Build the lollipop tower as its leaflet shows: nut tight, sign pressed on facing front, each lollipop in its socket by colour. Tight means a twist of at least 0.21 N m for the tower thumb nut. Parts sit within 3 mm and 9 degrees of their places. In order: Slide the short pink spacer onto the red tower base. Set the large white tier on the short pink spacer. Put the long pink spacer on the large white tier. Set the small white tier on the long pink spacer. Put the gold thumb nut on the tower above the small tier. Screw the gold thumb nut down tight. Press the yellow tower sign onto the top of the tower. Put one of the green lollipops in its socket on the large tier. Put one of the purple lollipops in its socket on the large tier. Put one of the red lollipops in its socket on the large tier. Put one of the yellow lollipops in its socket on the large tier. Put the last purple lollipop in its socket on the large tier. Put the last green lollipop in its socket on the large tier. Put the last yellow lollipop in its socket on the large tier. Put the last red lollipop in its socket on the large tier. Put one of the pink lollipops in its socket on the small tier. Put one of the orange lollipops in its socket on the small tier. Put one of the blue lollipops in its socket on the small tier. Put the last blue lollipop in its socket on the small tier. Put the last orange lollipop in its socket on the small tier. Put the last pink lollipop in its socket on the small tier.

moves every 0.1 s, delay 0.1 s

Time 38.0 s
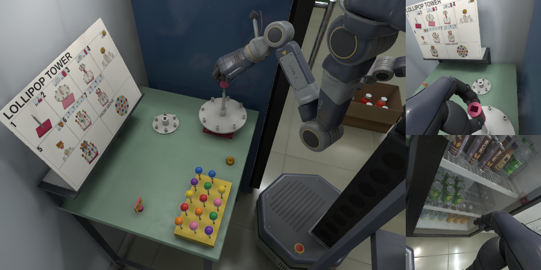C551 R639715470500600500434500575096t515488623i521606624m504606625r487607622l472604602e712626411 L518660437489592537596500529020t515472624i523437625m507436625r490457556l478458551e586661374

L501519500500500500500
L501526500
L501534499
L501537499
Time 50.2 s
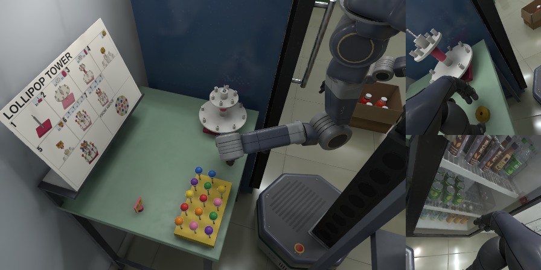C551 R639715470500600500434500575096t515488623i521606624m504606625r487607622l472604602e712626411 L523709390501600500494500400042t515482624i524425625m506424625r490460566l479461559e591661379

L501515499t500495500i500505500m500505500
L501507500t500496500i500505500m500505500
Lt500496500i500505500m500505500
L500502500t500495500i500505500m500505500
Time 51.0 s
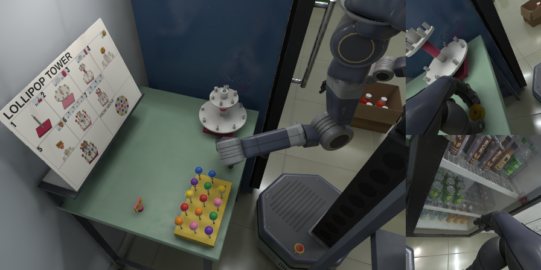C551 R639715470500600500434500575096t515488623i521606624m504606625r487607622l472604602e712626411 L524714389500600500494500400026t515477625i524436626m506435626r490460566l479461559e592661378

Lt501481495i499506498m500506497r500500497l501500497
Lt501480494i499508497m500507497
L500499500t501480495i499510497m500509497r500500497l501499497
L500495500r500500497
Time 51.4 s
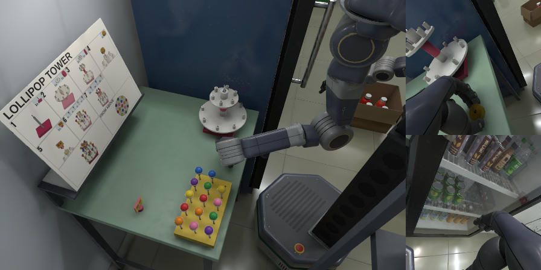C551 R639715470500600500434500575096t515488623i521606624m504606625r487607622l472604602e712626411 L524714389500600500494500400024t515474624i524436625m506435625r490460563l479461556e592661378

L500489500t502484496i498509498m499508497l500500498
L500482501500498500500t502487497i498507498m499507498r500500497l500500498
L498473503500491500500l500500498
L495466506500484500500t501484496i499509497m500508497r500499497l500499498
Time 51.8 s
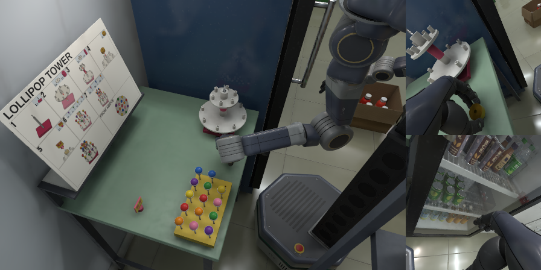C551 R639715470500600500434500575096t515488623i521606624m504606625r487607622l472604602e712626411 L523708390500600500498500400024t515474625i524436626m506436626r491460559l479460553e593660377

L492458511500477500500t501483495
L490452517500473500500t501481495i499510497m500509496r499499498l500499499
L490451523500473500500r499499499l500499499
L491453528500473500500
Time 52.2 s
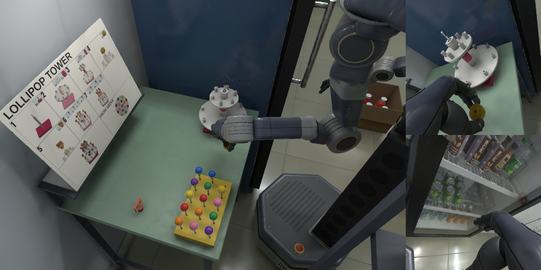C551 R639715470500600500434500575096t515488623i521606624m504606625r487607622l472604602e712626411 L519689396500600500533500406023t515474625i524436625m506436625r490459557l479459552e597660374

L493457533501473500500r500498499
L495460537501474500500
L497464541500475500500
L499469545500475500500
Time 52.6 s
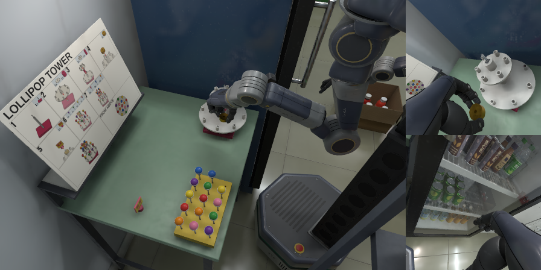C551 R639715470500600500434500575096t515488623i521606624m504606625r487607622l472604602e712626411 L516670411500600500567500426023t515474625i524436625m506436625r490457556l478458551e593660374

L502478548501476500500
L505486548501478500500
L506494539500483500500
L505501526500487500500
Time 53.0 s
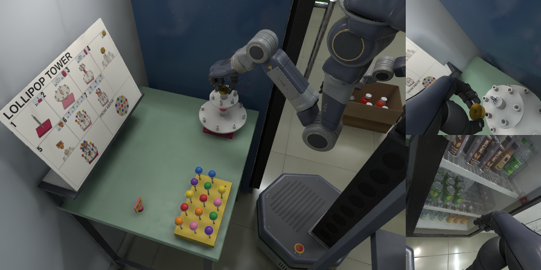C551 R639715470500600500434500575096t515488623i521606624m504606625r487607622l472604602e712626411 L518662432500600500588500452023t515474625i524436625m506436625r490457556l478458551e583661381

L503502512501493500500
L501500503
hold
L500500499500500500500
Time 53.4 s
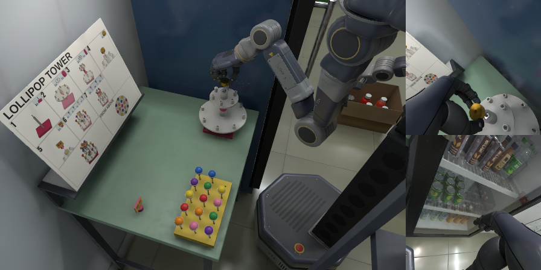C551 R639715470500600500434500575096t515488623i521606624m504606625r487607622l472604602e712626411 L518662437500600500592500460023t515474625i524436625m506436625r490457556l478458551e582661382

hold
hold
L500502499
L500504499
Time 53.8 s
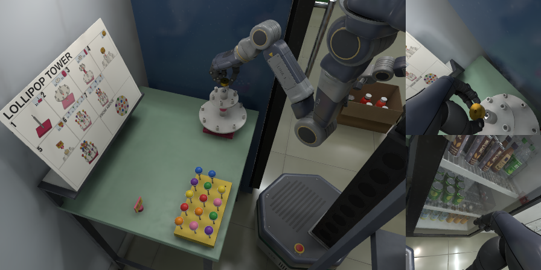C551 R639715470500600500434500575096t515488623i521606624m504606625r487607622l472604602e712626411 L518663437500600500592500461023t515474625i524436625m506436625r490457556l478458551e582661381

L500504499
L500503499
L500502499
L500502499
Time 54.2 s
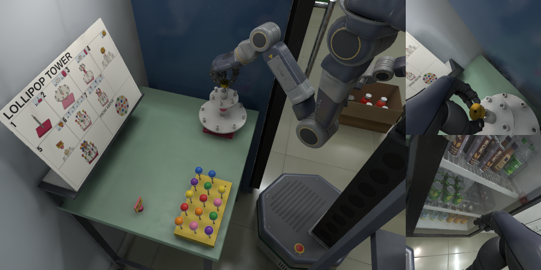C551 R639715470500600500434500575096t515488623i521606624m504606625r487607622l472604602e712626411 L518664437500600501592501460023t515474625i524436625m506436625r490457556l478458551e583661380

L499503499
hold
L499502498
hold
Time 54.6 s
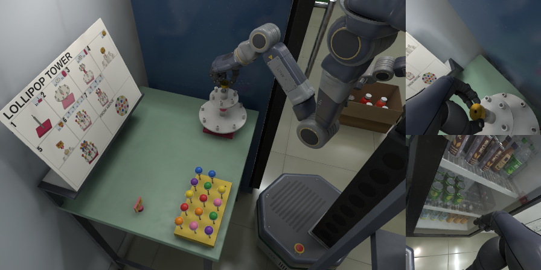C551 R639715470500600500434500575096t515488623i521606624m504606625r487607622l472604602e712626411 L518665437500600500592500460023t515475625i525436625m506436625r490457556l478458551e583661380

L499503499
L500505499
L500505499
L500505499
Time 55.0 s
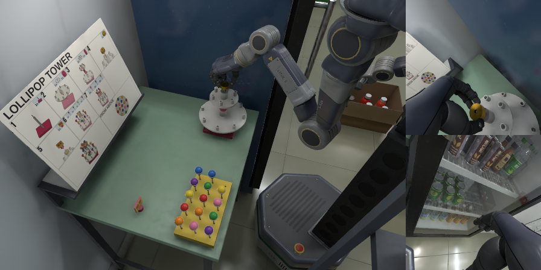C551 R639715470500600500434500575096t515488623i521606624m504606625r487607622l472604602e712626411 L518667437500600500592500460023t515475625i525436625m506436625r490457556l478458551e584661379

L500505499
L500505499
L500505499
L500506499
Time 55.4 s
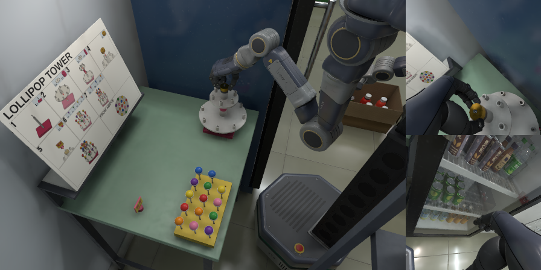C551 R639715470500600500434500575096t515488623i521606624m504606625r487607622l472604602e712626411 L518669437500600500592500461023t515475625i525436625m506436625r490457556l478458551e585661377

L499505499
L499504499
Lm500507498
L500500499
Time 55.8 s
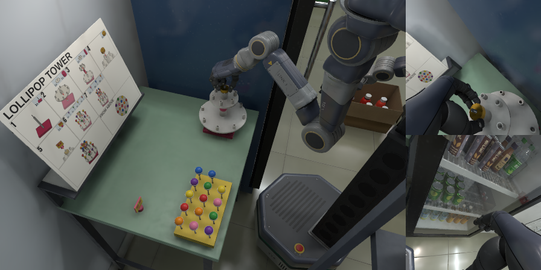C551 R639715470500600500434500575096t515488623i521606624m504606625r487607622l472604602e712626411 L518670437500600501592501460023t515475625i525437625m506437625r490457556l478458551e586661376

hold
L499500499
hold
hold
hold
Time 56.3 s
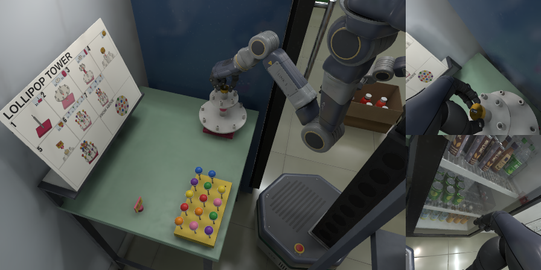C551 R639715470500600500434500575096t515488623i521606624m504606625r487607622l472604602e712626411 L518670437500600500592500461023t515475625i525436625m507437625r490457556l478458551e585661376

L499500499500509500500
L500500499500521500500
L500500499500535500500
L500501499500546499500
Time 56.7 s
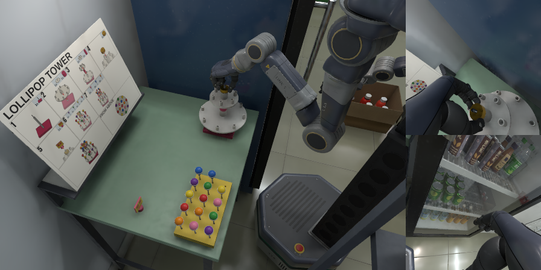C551 R639715470500600500434500575096t515488623i521606624m504606625r487607622l472604602e712626411 L518670437500600500576500435023t516474625i525436625m507437625r490457556l478458551e586661377

L501501499500551500500
L501500499500553500500
L501500499500554499500
L501500498501551499500
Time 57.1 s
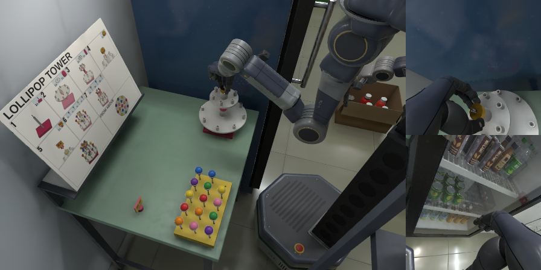C551 R639715470500600500434500575096t515488623i521606624m504606625r487607622l472604602e712626411 L519670437500600499507499400023t516474625i525436625m506436625r490457556l478458551e575661388

L501500498501533500500
L501500498500513500500
Lt500482495i497511497
hold
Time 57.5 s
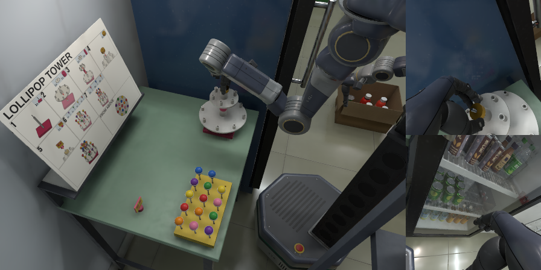C551 R639715470500600500434500575096t515488623i521606624m504606625r487607622l472604602e712626411 L519670437500600500477500403023t515474625i524436626m506436626r490457556l478458551e569659391

Lt500485496i498509497m500507497
L500502499500499500500t500494499i500504499m500503499
L500504499500497500500t500501500i501500500m500499500
L500504499499494500500t500502500i501498500m500498500
L500503499499491500500t501503500i500497500m500497500
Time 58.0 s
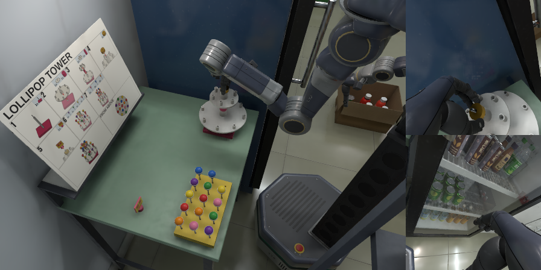C551 R639715470500600500434500575096t515488623i521606624m504606625r487607622l472604602e712626411 L519671437500600500480500402026t515475625i525434626m506434626r490457556l478458551e570659391

L500501499500478500500t501504500i500496500m500496500
L500500499500463500500t500504500i499494500m500494500r500501502l501502502
L501499499500456500500t500502500i499496500r500502506l500502505
L501498500500455501500m500498500r500501504l500501504
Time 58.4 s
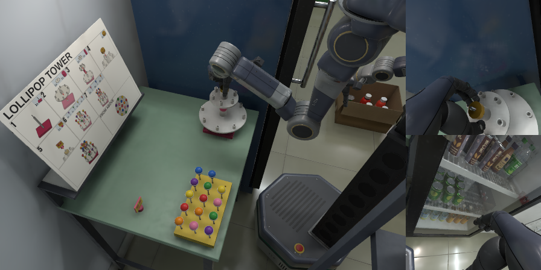C551 R639715470500600500434500575096t515488623i521606624m504606625r487607622l472604602e712626411 L518672437501600499521499402036t515479625i524429626m507429626r490458557l479460552e580661384

L500499500500455501500t500499500r500503504l500501502
L499500499500455501500r500502504l500500502
L499500499500456501500
L500499500500458500500
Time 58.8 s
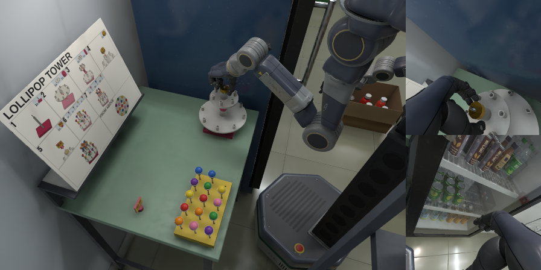C551 R639715470500600500434500575096t515488623i521606624m504606625r487607622l472604602e712626411 L518672436500600499579499438036t515479625i524428626m507428626r490461563l478461556e586661376

L500499500500472500500r500499501l501500502
L500499500500489501500r500499501
Lr500499501
Ll500500501
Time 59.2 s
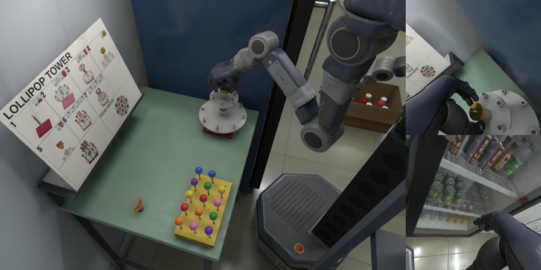C551 R639715470500600500434500575096t515488623i521606624m504606625r487607622l472604602e712626411 L518671437500600500595500468036t515479625i524428626m507428626r490460565l479461558e585661377

Lr500500501
hold
Lt500494500i500506500m500506500
L501500500
L502500500500501500500t500497500i500507500m500506500
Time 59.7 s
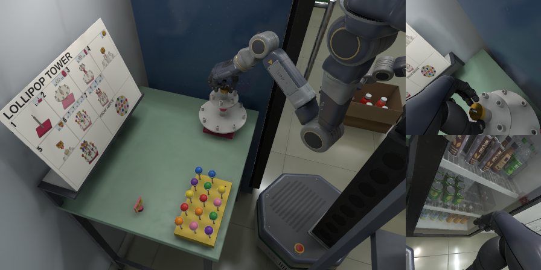C551 R639715470500600500434500575096t515488623i521606624m504606625r487607622l472604602e712626411 L518671437500600500595500467029t515476625i524432626m506432626r490460566l478461559e585661377

Lt500500499i500507500m500506500
L500500500500501500500i500502499m500506499
L500500499500501499500t500498499i500503499m500501499
L501500499500503499500t501490499i499505499m500502499r500500499
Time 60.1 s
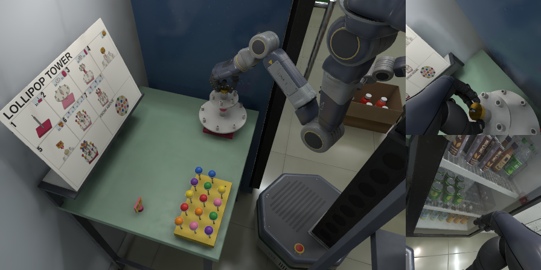C551 R639715470500600500434500575096t515488623i521606624m504606625r487607622l472604602e712626411 L518672437500600500594499466026t515477624i524435626m507437625r490460566l478461559e585661377

L501499499500506500500t501485497i499508498m500504498r500500497l500500497
L501500500500515500500m499505498l501500497
L501500500500530500500t501486497i499509498m499506498r500500497
L501500500501540500500r500500497l501499498
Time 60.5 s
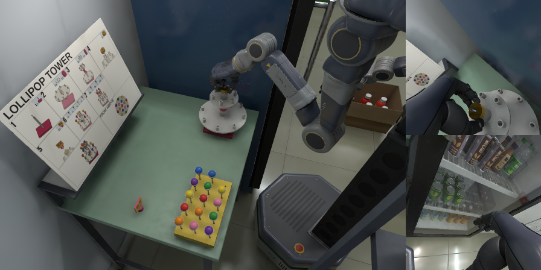C551 R639715470500600500434500575096t515488623i521606624m504606625r487607622l472604602e712626411 L518672437501600499582499443023t515474624i524435626m506437625r490460563l479461556e586661376

L501500500501543500500t501486497i498510497m500506498r500500497l500500498
L502500500500544500500t502484496i498512497m500507498r500500497l500500498
L502500500500545500500t502483495i498513496m500508497r500500497l500500498
L502500500500545500500l500499498
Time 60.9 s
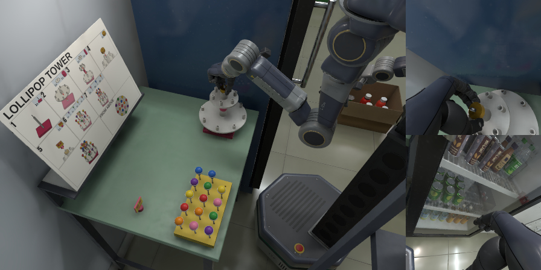C551 R639715470500600500434500575096t515488623i521606624m504606625r487607622l472604602e712626411 L518671437500600500529500404022t514473624i524435626m506437625r490460560l479460554e580661383

L503500500500545500500r500499498l500499498
L503500499500536500500i498512496
L502500499500518499500
Lt503482495r499499499l500499499
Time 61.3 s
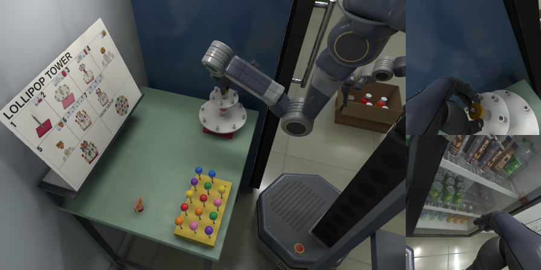C551 R639715470500600500434500575096t515488623i521606624m504606625r487607622l472604602e712626411 L518672437501600500479500402022t514474624i524436626m506437625r491459558l478459552e570659391

hold
hold
L501499499500500500500m500507497r500499499
hold
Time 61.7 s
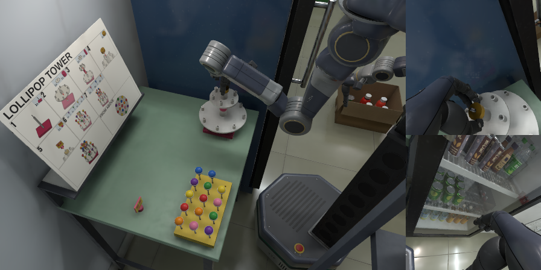C551 R639715470500600500434500575096t515488623i521606624m504606625r487607622l472604602e712626411 L518672437501600500479500402022t514474624i524436626m506437625r490458557l478458551e570659391

hold
hold
L501499499500500500500
hold
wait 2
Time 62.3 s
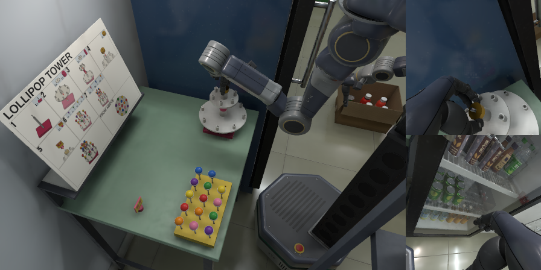C551 R639715470500600500434500575096t515488623i521606624m504606625r487607622l472604602e712626411 L518672437501600500478500402022t514474624i524436626m506437625r490458556l478458551e570659391

L502500499500498501500t503486497i498509498m500505498
L502500498499496501500t501495499i499503499m500502499
L502500498499494500500t500501500i500499500m500499500
L502500499500489500500t500502500i500498500m500498500
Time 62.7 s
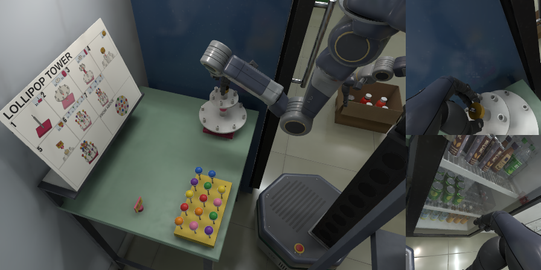C551 R639715470500600500434500575096t515488623i521606624m504606625r487607622l472604602e712626411 L519672437501600500483500401024t513474624i524434626m506436625r490458556l478458551e571660390

L501500499500475500500t501503500i500497500m500497500
L501500499500462500500t501504500i500496500m500496500
L500499499500457501500t502505500i500494500m500493500r500500503l501502502
L500499499500456501500t501502500m500495500r500501504l501503503
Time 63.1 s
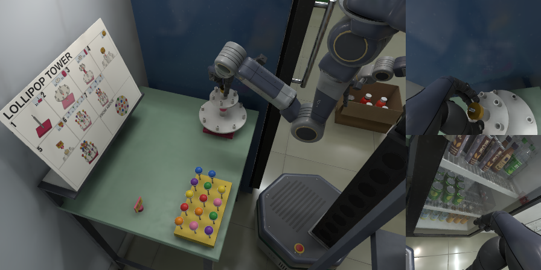C551 R639715470500600500434500575096t515488623i521606624m504606625r487607622l472604602e712626411 L519672437501600500532499405034t514479624i524430626m506431625r490458557l478459551e581661383

L500499499500456501500t501500500i500498499r500502507l500501504
L499499499500456501500r500501505l500501503
L499500499500456501500t500499500r500501504
L500499500500458500500t500499500r500500502l500500502
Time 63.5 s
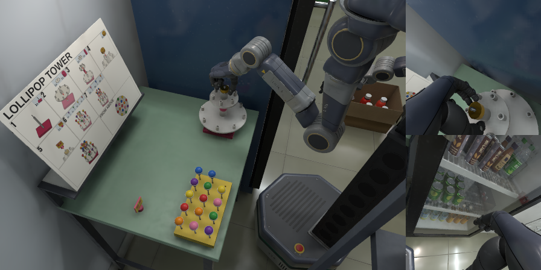C551 R639715470500600500434500575096t515488623i521606624m504606625r487607622l472604602e712626411 L518672436500600500584499446036t515479624i524428625m506428625r490460564l478461556e587661376

L500499500500474500500r500500502l500500502
L499499500500491501500
Ll501500502
hold
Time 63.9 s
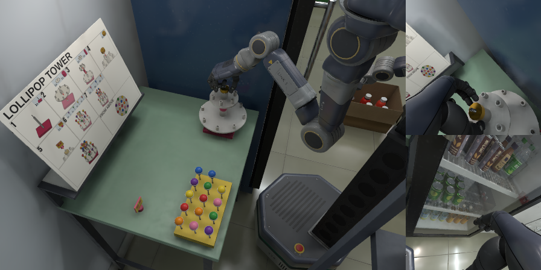C551 R639715470500600500434500575096t515488623i521606624m504606625r487607622l472604602e712626411 L518671437500600500595500467036t515479624i524428625m506428625r490460566l479461559e585661376

L501500499
Ll500500501
Lt500495500i500504500m500505500
hold
L501500499500501499500t500495500i500504500m500505500
Lt500501500i500504500m500505500
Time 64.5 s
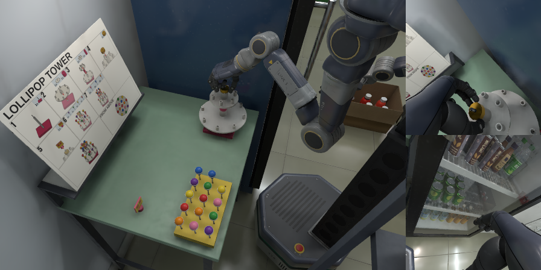C551 R639715470500600500434500575096t515488623i521606624m504606625r487607622l472604602e712626411 L518672437500600500594500467028t515475624i524431625m506432625r490460566l479461560e585661376

L500500500500501500500i500504500m500505500
L500500500i500499500m500503500
L501500499500503500500t500493499i499502500m500502499l500500499
L501499499500506500500t501486497i499504498m500504497r500500497l500500497
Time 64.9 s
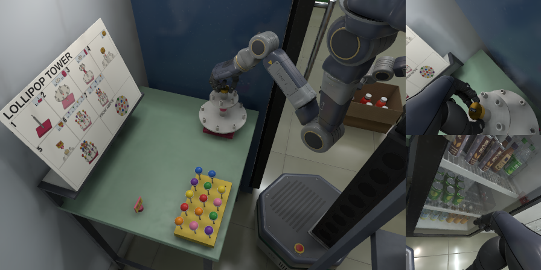C551 R639715470500600500434500575096t515488623i521606624m504606625r487607622l472604602e712626411 L518672437501600500594499465027t515476624i524433625m506436626r490460566l479461559e585661376

L501499500500516500500t501488498i499505499l501500497
L501500500500531500500t501489498i499505499m500505498r500500497
L501500500501541500500r500500497l501499498
L502500501501544500500t500489497i500507498m500506498l501499498
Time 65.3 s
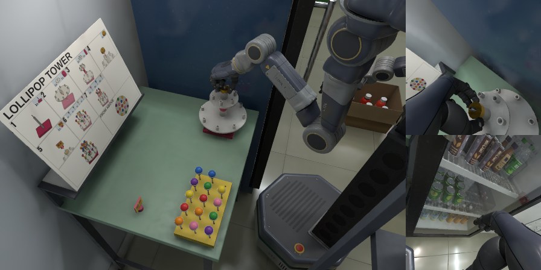C551 R639715470500600500434500575096t515488623i521606624m504606625r487607622l472604602e712626411 L518672436501600499577499436024t515473624i523432625m506435625r490460563l479461556e586661377

L502500501500544500500t500488497i500508498m500507498r500500497l500500498
L502500501500545500500t501486496i499509498m500508497r500500497l500500498
L503500500500545500500t502485496m500509497l500500498
L503500500500544500500r500499498l500499498
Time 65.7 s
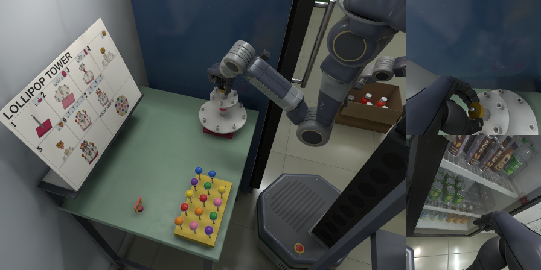C551 R639715470500600500434500575096t515488623i521606624m504606625r487607622l472604602e712626411 L518672437500600499519499402023t514472624i524433625m506435625r490460559l479460553e577661386

L503499500500534500500t503487496i499507498m500508497r500499498
L503499499500517499500t503485496i499508498l500499499
Lr499499499l500499499
L503499499500500500500t503484496i499507498
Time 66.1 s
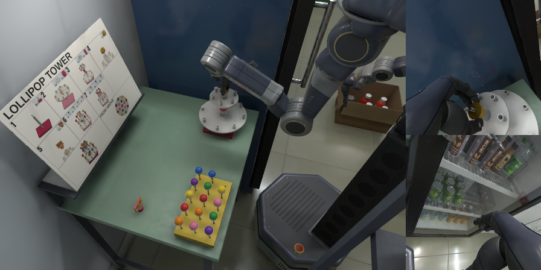C551 R639715470500600500434500575096t515488623i521606624m504606625r487607622l472604602e712626411 L518672437501600500479500402023t514473624i523434625m506436625r490459557l479459552e570659391

Lr500499499
L502499499500500500500
hold
hold
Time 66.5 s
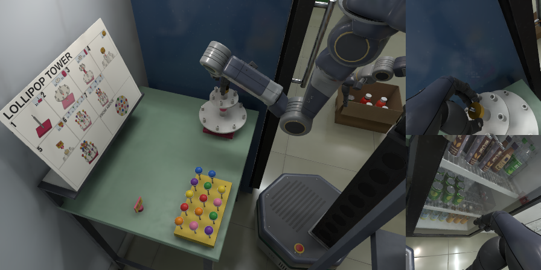C551 R639715470500600500434500575096t515488623i521606624m504606625r487607622l472604602e712626411 L518672437501600500479501402023t514473624i523433625m506436625r490458556l478458551e570659391

hold
L503499499499498500500t502491498i500505499m500505498r500499500
L503499499499496500500t500498500i500501500m500501500r500499500
L503500499500494500500t500501500i500499500m500499500r500501500
L503500499500489501500t501502500i500497500m500498500r500501500
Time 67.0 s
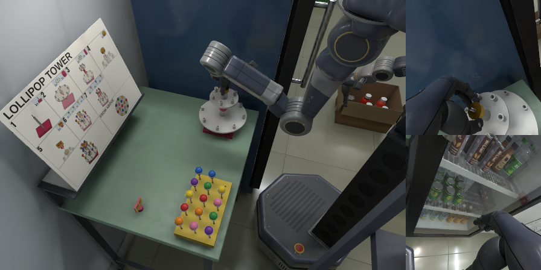C551 R639715470500600500434500575096t515488623i521606624m504606625r487607622l472604602e712626411 L519672437501600500483500401025t513474624i523433626m506434626r490458556l478458551e571660390

L502500500499476501500t501503500i500496500m500497500
L501500500499462500500t501504500i500496500m500494500r500500501l500501501
L500499499500456500500t501504500r500502503l501502503
L499499499500455501500t501502500r500501506l500502505
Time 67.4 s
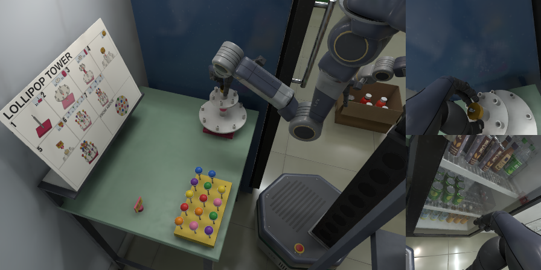C551 R639715470500600500434500575096t515488623i521606624m504606625r487607622l472604602e712626411 L519672437501600499524499403033t514478624i523429625m506430626r491459557l478459552e581661383

L499499499500456501500t501500500m501499500
L500499499500456501500r500500503l500500502
L500500499500456501500r500500502l501500502
L500500500500459501500r500500502
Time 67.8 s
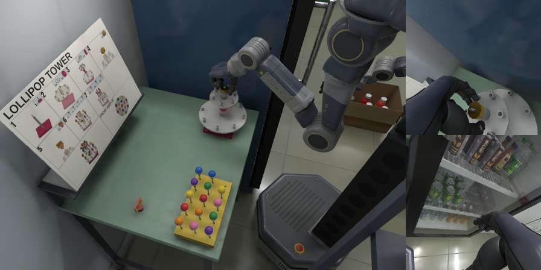C551 R639715470500600500434500575096t515488623i521606624m504606625r487607622l472604602e712626411 L519672436501600500580499440036t515479624i523428625m506428626r491460563l478461556e587661375

L500499500500475501500l500500502
L499499500500491500500r500500502l500500502
hold
hold
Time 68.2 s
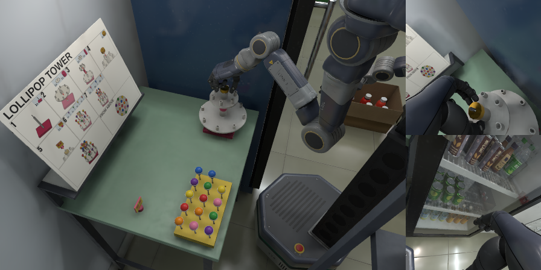C551 R639715470500600500434500575096t515488623i521606624m504606625r487607622l472604602e712626411 L518672437500600500595500468035t515478624i523428625m507428626r491460565l479461559e585661376

hold
hold
L501499500t500495500i500505500m500506500
L501499500500501500500
Lt500495500i500505500m500506500
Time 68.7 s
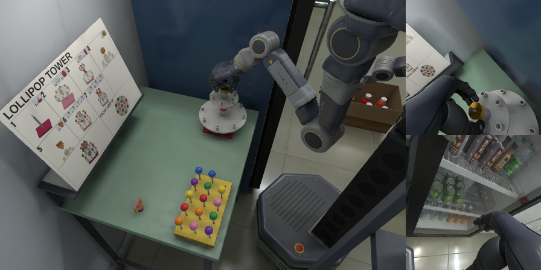C551 R639715470500600500434500575096t515488623i521606624m504606625r487607622l472604602e712626411 L519671437501600500594499467028t515475624i524432625m507432626r491460565l479461559e585661376

Lt500499500i500505500m500506500
L500500499500501500500t500497499i500502499m500503499
L501500499500502500500t501490497i499504498m499505497r499500498l500500498
L501500499500504500500t501483495i499507497m499507496r500500497
